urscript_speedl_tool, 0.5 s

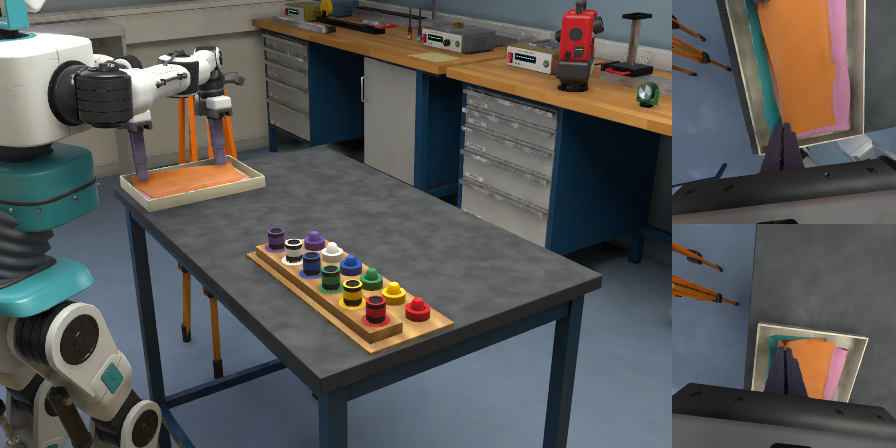R -312 617 1919, 6 99 -9, 53 -11 -84, 2. L -488 618 1807, 6 99 -10, 53 -11 -84, 2. Base. Camera 628, -1 39 92, 100 2 0

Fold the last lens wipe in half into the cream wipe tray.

speedl(in_tool([-0.001, -0.017, 0.008, 0.04, 0.00, -0.01]), a=5) # right
rq_move(255) # right
speedl(in_tool([-0.001, -0.017, 0.008, 0.04, 0.00, 0.00]), a=5) # left
rq_move(246) # left
set_base([0.000, 0.000, 0.000])
